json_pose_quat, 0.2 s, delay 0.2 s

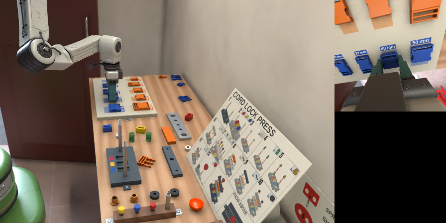R 574 -139 44, -1 0 -100, -25 -97 1, 44. Base. Camera 134 -1402 681, 44 76 -47, 88 -47 6
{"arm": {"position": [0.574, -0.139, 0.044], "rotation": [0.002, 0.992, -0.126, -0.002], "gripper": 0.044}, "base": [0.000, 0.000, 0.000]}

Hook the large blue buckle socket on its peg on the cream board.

{"arm": {"position": [0.574, -0.140, 0.036], "rotation": [0.003, 0.992, -0.123, -0.002], "gripper": 0.038}}
